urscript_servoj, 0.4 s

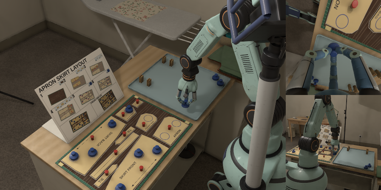R joints 13 16 128 2 27 -8, 341 -86 104, -1 -1 -100, 99 -11 -1, 11, tips 0 -13 146, 12 7 146, -11 7 147. Torso joints 260. Base. Camera -141 919 1126, 45 -60 -67, -80 -60 0
servoj([0.2231, 0.2878, 2.2383, 0.0412, 0.4740, -0.1440])
rq_move(236)
set_thumb([0.000, -0.013, 0.146])
set_index([0.012, 0.007, 0.146])
set_middle([-0.011, 0.007, 0.147])
set_torso([0.260])
set_base([0.000, 0.000, 0.0000])

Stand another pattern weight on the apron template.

servoj([-0.0663, 0.2842, 2.2668, -0.0369, 0.4508, -0.1235])
rq_move(255)
set_thumb([0.000, 0.003, 0.138])
set_index([-0.007, -0.004, 0.134])
set_middle([0.010, -0.006, 0.133])
